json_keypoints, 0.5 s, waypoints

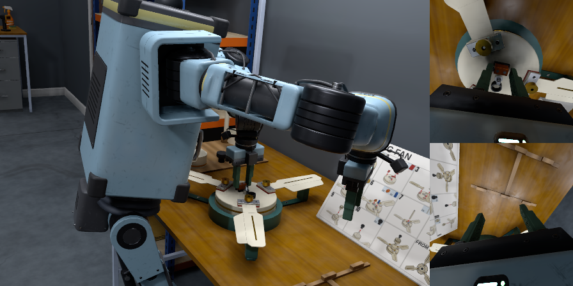R 381 -379 206, 1 0 -100, -76 -65 0, 74. L 284 17 98, 0 0 -100, 98 18 0, 35. Base. Camera -259 -1112 668, 34 88 -34, 94 -34 6
{"right": {"points": [380.5, -379.0, 326.1, 416.6, -348.6, 206.3, 345.6, -409.8, 206.0]}, "left": {"points": [283.9, 16.2, 218.1, 311.4, 21.6, 98.3, 257.4, 11.6, 98.0]}, "base": [0.0, 0.0, 0.000]}

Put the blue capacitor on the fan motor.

{"right": {"points": [380.2, -379.0, 325.2, 416.1, -348.6, 205.3, 345.1, -409.8, 205.1]}, "left": {"points": [284.2, 19.1, 239.0, 312.3, 24.9, 119.0, 256.5, 14.6, 118.9]}, "base": [0.1, 0.1, 0.000]}
